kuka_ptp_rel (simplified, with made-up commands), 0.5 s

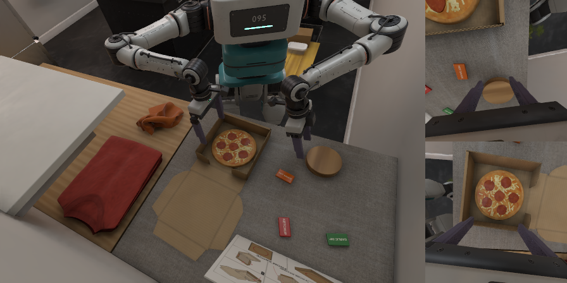R joints 94 55 -94 120 91 -82 6, 404 -199 86, 5 9 -99, 85 -52 0, 128. L joints 96 20 -103 91 82 -90 -48, 505 126 62, 15 26 -95, -87 49 0, 76. Torso joints 337. Base. Camera 961 -132 770, -58 -8 -81, 2 99 -11

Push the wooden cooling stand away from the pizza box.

R: PTP_REL {A1 -0.03, A2 -0.08, A3 -0.02, A4 -0.07, A5 -0.02, A6 0.01, A7 0.01}
L: PTP_REL {A1 -1.69, A2 -0.30, A3 -1.00, A4 -1.25, A5 -1.42, A6 1.05, A7 0.07}
